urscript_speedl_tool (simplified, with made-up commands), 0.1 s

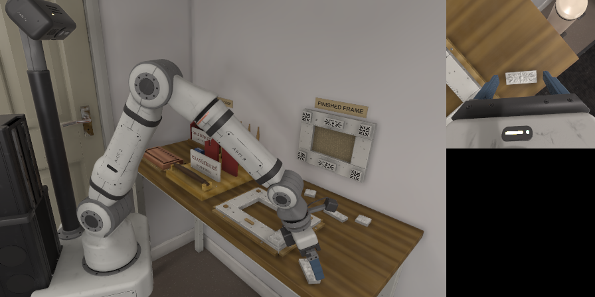R 233 520 568, 39 92 3, 9 0 -100, 94. Base. Camera 564, 1 36 93, 100 -2 0

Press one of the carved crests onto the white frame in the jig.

speedl(in_tool([-0.027, 0.001, 0.067, 0.00, 0.00, 0.00]), a=5)
rq_move(38)
set_base([0.000, 0.000, 0.00])
